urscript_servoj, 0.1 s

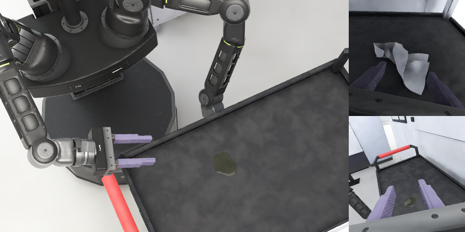R joints -36 24 -38 90 68 67 77, 592 18 1165, 25 89 -38, 96 -27 0, 49. L joints 61 75 23 105 -40 -34 129, 556 261 588, 78 -22 -58, -33 -94 -8, 86. Torso joints 517. Camera 1101 -72 2539, -38 13 -92, 42 91 -5
servoj([-0.6303, 0.4215, -0.6699, 1.5745, 1.1867, 1.1636, 1.3479]) # right
rq_move(141) # right
servoj([1.0591, 1.3087, 0.3999, 1.8298, -0.7000, -0.5952, 2.2507]) # left
rq_move(55) # left
set_torso([0.517])

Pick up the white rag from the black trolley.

servoj([-0.6292, 0.4225, -0.6695, 1.5748, 1.1875, 1.1648, 1.3465]) # right
servoj([0.9985, 1.3958, 0.4078, 1.6920, -0.6902, -0.5584, 2.2774]) # left
